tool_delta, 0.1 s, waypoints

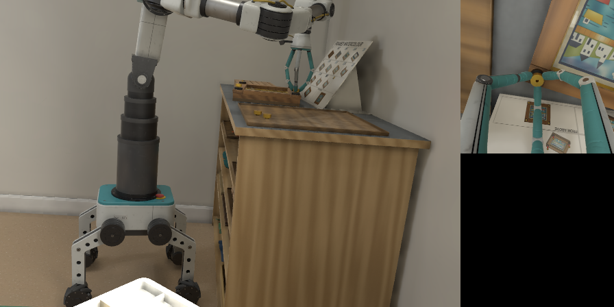R 265 148 1751, 0 100 0, 26 0 96, 19, tips 0 -16 199, 14 9 199, -13 9 199. Base. Camera 1016, 2 23 97, 100 -8 0

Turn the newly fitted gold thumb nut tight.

R500501499500500447504t500498500i502501500m498502500 B500500500
